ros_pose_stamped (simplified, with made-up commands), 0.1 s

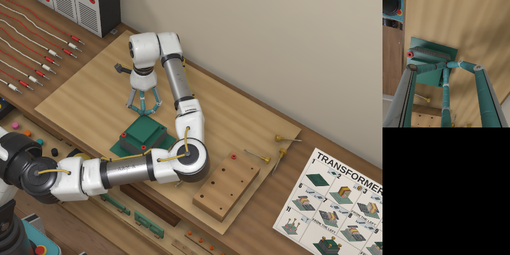R 523 -190 916, 0 0 -100, 97 -24 0, 3, tips 0 -7 198, 8 4 198, -8 4 199. Base. Camera -334 -905 2343, 51 31 -80, 59 -80 6
pose: {position: {x: 0.5231, y: -0.1897, z: 0.9157}, orientation: {x: -0.788, y: -0.616, z: 0.000, w: 0.003}}
gripper: {position: 0.0031}
thumb: {thumb_x: 0.0000, thumb_y: -0.0066, thumb_z: 0.1983}
index: {index_x: 0.0076, index_y: 0.0044, index_z: 0.1983}
middle: {middle_x: -0.0075, middle_y: 0.0041, middle_z: 0.1985}
base: {forward: 0.0000, left: 0.0000, turn_left: 0.000}

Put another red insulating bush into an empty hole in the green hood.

pose: {position: {x: 0.5234, y: -0.1889, z: 0.9093}, orientation: {x: -0.788, y: -0.616, z: 0.000, w: 0.002}}
gripper: {position: 0.0000}
thumb: {thumb_x: 0.0000, thumb_y: -0.0026, thumb_z: 0.1968}
index: {index_x: 0.0025, index_y: 0.0014, index_z: 0.1963}
middle: {middle_x: -0.0015, middle_y: 0.0009, middle_z: 0.1964}
base: {forward: -0.0001, left: 0.0000, turn_left: 0.000}
